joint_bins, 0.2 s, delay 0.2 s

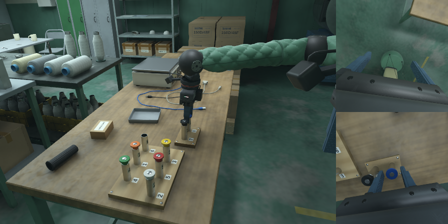R joints 82 43 -82 79 82 -89 36, 937 -320 76, 5 0 -100, 0 -100 0, 46. L joints 87 45 -67 122 99 -109 78, 625 145 280, 0 0 -100, 0 -100 0, 110. Torso joints 637. Camera 776 434 497, 27 -85 -46, -96 -29 -3

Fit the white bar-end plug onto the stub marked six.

129 128 129 129 129 126 128 117 128 128 128 128 128 128 128 255 128
